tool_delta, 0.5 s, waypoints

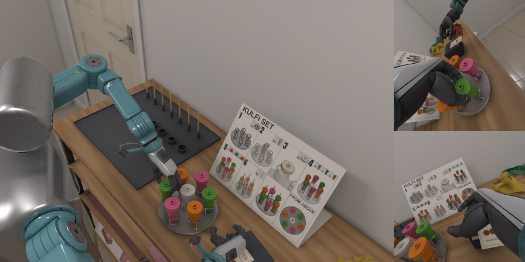R 88 937 622, -14 44 89, 99 0 16, 29, tips 15 16 124, 15 77 125, 6 44 74. L -95 964 805, 0 100 -1, -80 1 60, 42, tips 14 -17 124, 21 -74 125, 5 -74 125. Base. Camera 1083, 0 67 74, 100 -1 0

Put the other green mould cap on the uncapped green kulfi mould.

R500500500t500500500i500501500m500500500 L500500501500500500507t500503500i500496500m500496500 B500500500
